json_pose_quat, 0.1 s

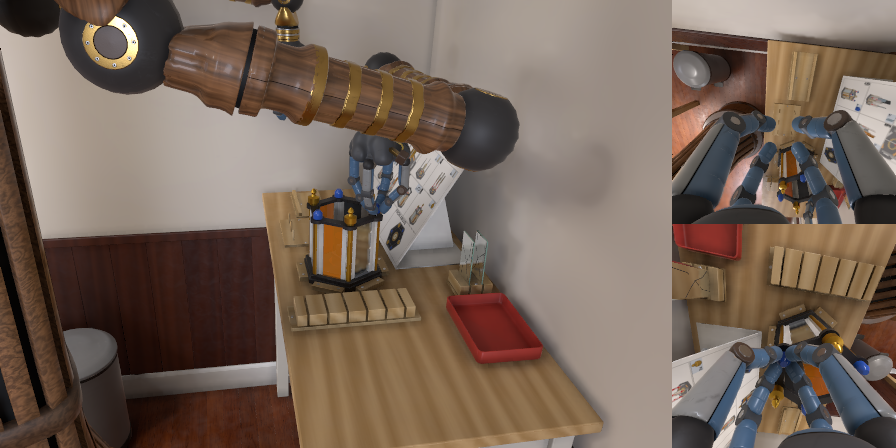R 649 -48 187, 0 -1 -100, -45 89 -1, 14, tips 0 -17 179, 17 0 179, 0 17 179, -18 1 178. L 677 346 301, 0 -1 -100, 92 40 0, 39, tips 0 29 179, 29 0 179, 0 -29 179, -29 0 178. Camera -123 -893 694, 55 71 -44, 80 -60 3
{"right": {"position": [0.649, -0.048, 0.187], "rotation": [0.000, 0.233, -0.973, 0.005], "gripper": 0.014, "thumb": [0.000, -0.017, 0.179], "index": [0.017, 0.000, 0.179], "middle": [0.000, 0.017, 0.179], "ring": [-0.018, 0.001, 0.178]}, "left": {"position": [0.677, 0.346, 0.301], "rotation": [0.003, 0.548, 0.837, -0.002], "gripper": 0.039, "thumb": [0.000, 0.029, 0.179], "index": [0.029, 0.000, 0.179], "middle": [0.000, -0.029, 0.179], "ring": [-0.029, 0.000, 0.178]}}

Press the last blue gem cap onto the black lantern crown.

{"right": {"position": [0.648, -0.048, 0.183], "gripper": 0.000, "thumb": [0.000, -0.008, 0.174], "index": [0.005, 0.001, 0.173], "middle": [0.000, 0.003, 0.171], "ring": [-0.006, 0.000, 0.172]}, "left": {"position": [0.678, 0.346, 0.301], "thumb": [0.000, 0.030, 0.178], "index": [0.030, -0.001, 0.178], "middle": [-0.001, -0.029, 0.178], "ring": [-0.030, 0.000, 0.178]}}
